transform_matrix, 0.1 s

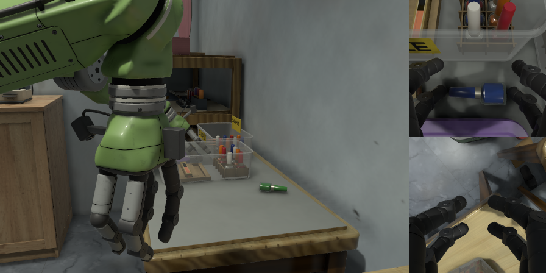R 389 -58 134, -1 0 -100, 17 99 0, 24, tips 18 -20 147, 18 20 147, -18 20 146, -18 -20 146. L 288 650 36, 61 29 -74, 43 -90 0, 78, tips 19 47 147, 18 -47 147, -18 -47 147, -18 47 147. Base. Camera 533 -370 337, -21 95 -23, 97 22 1
right matrix: -0.986 0.168 -0.005 0.389 0.168 0.986 0.000 -0.058 0.005 -0.001 -1.000 0.134; gripper: 0.024; thumb: 0.018 -0.020 0.147; index: 0.018 0.020 0.147; middle: -0.018 0.020 0.146; ring: -0.018 -0.020 0.146
left matrix: 0.668 0.428 0.609 0.288 0.316 -0.904 0.288 0.650 0.673 0.000 -0.739 0.036; gripper: 0.078; thumb: 0.019 0.047 0.147; index: 0.018 -0.047 0.147; middle: -0.018 -0.047 0.147; ring: -0.018 0.047 0.147
base: 0.000 0.000 0.000

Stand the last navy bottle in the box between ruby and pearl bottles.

right matrix: -0.986 0.168 -0.005 0.389 0.168 0.986 0.001 -0.058 0.005 0.000 -1.000 0.134
left matrix: 0.668 0.428 0.609 0.288 0.316 -0.904 0.289 0.650 0.674 -0.001 -0.739 0.035; gripper: 0.073; thumb: 0.019 0.042 0.147; index: 0.018 -0.043 0.147; middle: -0.018 -0.042 0.147; ring: -0.018 0.042 0.147
